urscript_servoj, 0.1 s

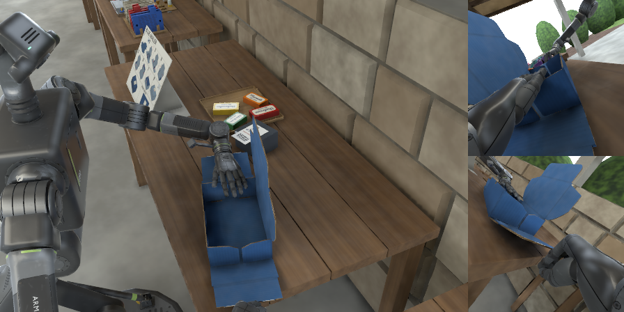R joints -2 58 -14 87 142 -43 -98, 427 -333 16, 38 45 -81, 52 62 59, 0, tips 14 41 124, 22 49 125, 4 52 125, -12 51 122, -27 53 110. L joints 40 37 -49 72 122 -67 -82, 445 113 18, -12 -52 -84, -9 85 -51, 28, tips 55 -104 75, 26 -140 101, 4 -153 102, -18 -145 97, -40 -123 85. Torso joints 294. Base. Camera 322 -920 973, 13 78 -61, 98 -20 -6
servoj([-0.0392, 1.0188, -0.2415, 1.5116, 2.4750, -0.7571, -1.7169]) # right
rq_move(255) # right
set_thumb([0.014, 0.041, 0.124]) # right
set_index([0.022, 0.049, 0.125]) # right
set_middle([0.004, 0.052, 0.125]) # right
set_ring([-0.012, 0.051, 0.122]) # right
set_little([-0.027, 0.053, 0.110]) # right
servoj([0.6921, 0.6487, -0.8608, 1.2652, 2.1334, -1.1684, -1.4303]) # left
rq_move(181) # left
set_thumb([0.055, -0.104, 0.075]) # left
set_index([0.026, -0.140, 0.101]) # left
set_middle([0.004, -0.153, 0.102]) # left
set_ring([-0.018, -0.145, 0.097]) # left
set_little([-0.040, -0.123, 0.085]) # left
set_torso([0.294])
set_base([0.000, 0.000, 0.0000])

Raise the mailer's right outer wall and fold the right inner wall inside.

servoj([-0.0525, 1.0019, -0.1965, 1.5238, 2.4597, -0.7788, -1.6981]) # right
rq_move(232) # right
set_thumb([0.014, 0.029, 0.125]) # right
set_index([0.023, 0.065, 0.127]) # right
set_middle([0.004, 0.065, 0.126]) # right
set_ring([-0.013, 0.063, 0.123]) # right
set_little([-0.029, 0.064, 0.111]) # right
servoj([0.6931, 0.6414, -0.8703, 1.2452, 2.1292, -1.1753, -1.4193]) # left
rq_move(179) # left
set_thumb([0.056, -0.103, 0.075]) # left
set_index([0.026, -0.143, 0.097]) # left
set_middle([0.004, -0.154, 0.102]) # left
set_little([-0.041, -0.120, 0.088]) # left
set_base([0.000, 0.000, 0.0001])
